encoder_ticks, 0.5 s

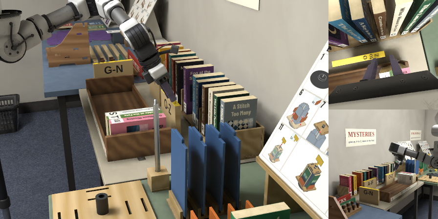R joints -27 108 96 113 102 73 -90, 736 -235 150, 44 -6 -90, -1 -100 6, 35. Torso joints 620. Base. Camera 355 -1510 630, 25 89 -37, 96 -28 -2
1741,3275,3141,3332,3213,2878,1019,35,620,0,0,2048

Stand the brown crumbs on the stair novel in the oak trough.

1784,3266,3196,3379,3498,2933,867,35,619,0,0,2048
